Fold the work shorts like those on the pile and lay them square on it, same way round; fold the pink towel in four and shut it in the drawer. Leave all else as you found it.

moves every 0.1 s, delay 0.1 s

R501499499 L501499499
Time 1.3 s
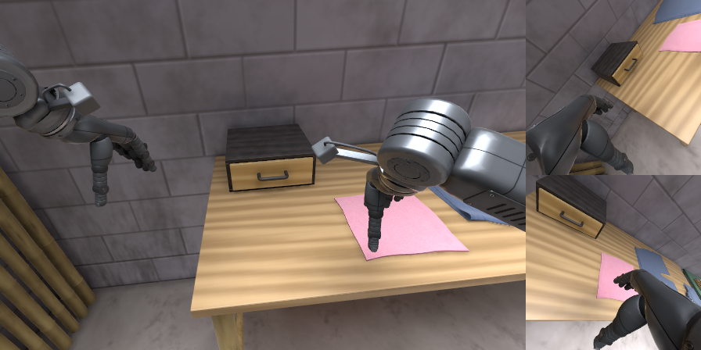C530 R544578338500600500533500594096t515488623i521606624m504606625r487607622l472604602e598553269 L436558349500600500467500406096t515512623i521394624m504394625r487393622l472396602e378558290 E519521

E491501
E467504
L500498498 E434509
E400514
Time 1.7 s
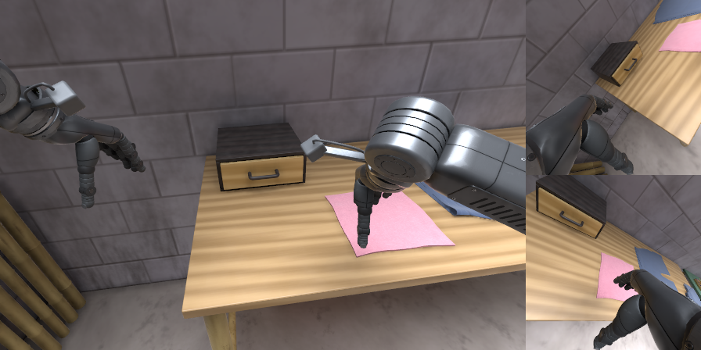C531 R533578342500600500523500597096t515488623i521606624m504606625r487607622l472604602e593553279 L423558342500600499477500403096t515512623i521394624m504394625r487393622l472396602e373558277 E513522

E375517
E364519
E368518
E387515
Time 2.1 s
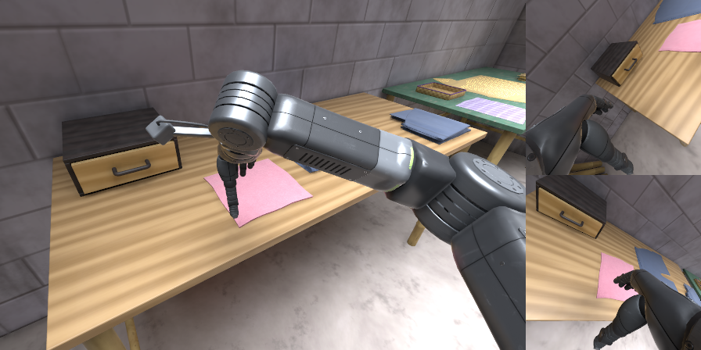C535 R470577344500600500471500596096t515488623i521606624m504606625r487607622l472604602e554552321 L375556289500600500529500404096t515512623i521394624m504394625r487393622l472396602e364556207 E482526

E419511
hold
hold
hold
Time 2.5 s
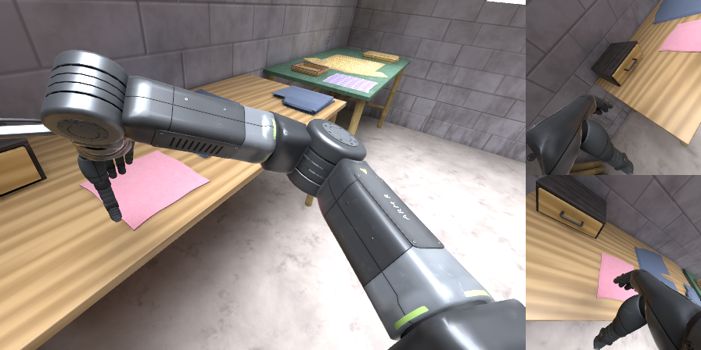C536 R439576333500600500446500584096t515488623i521606624m504606625r487607622l472604602e526551333 L363556254500600500554500416096t515512623i521394624m504394625r487393622l472396602e374556172 E466529

hold
hold
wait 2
R519495505
R536491511
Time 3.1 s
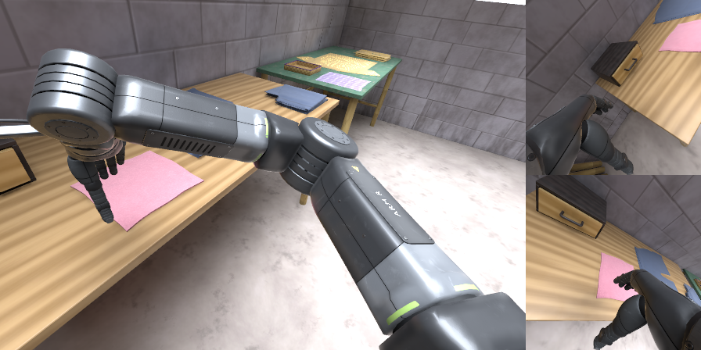C536 R439576332500600500445500584096t515488623i521606624m504606625r487607622l472604602e527551333 L363556253500600500555500416096t515512623i521394624m504394625r487393622l472396602e375556171 E466529

R547488515
R547488515
R547489515
R546489515e543497501
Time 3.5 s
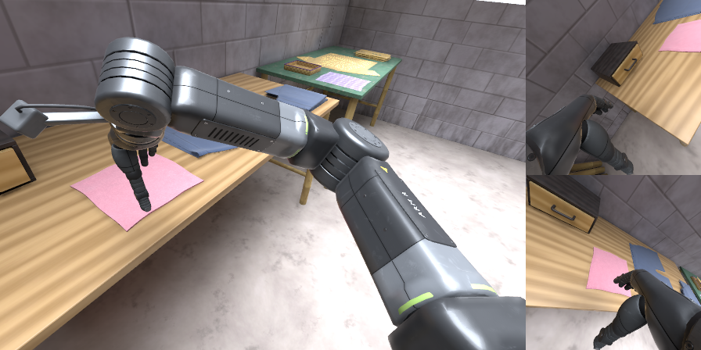C536 R456572338500600500445500584096t515488623i521606624m504606625r487607622l472604602e544552336 L363556253500600500555500416096t515512623i521394624m504394625r487393622l472396602e375556171 E466529

R545489515
R546488515
R546490515
R546489515
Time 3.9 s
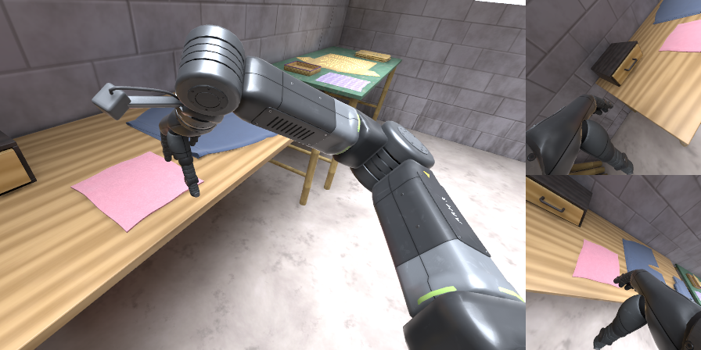C536 R474568344500600500445500584096t515488623i521606624m504606625r487607622l472604602e562552335 L363556253501600500555500416096t515512623i521394624m504394625r487393622l472396602e375556171 E466529

R546489515
R546489515
R546489515
R545489514
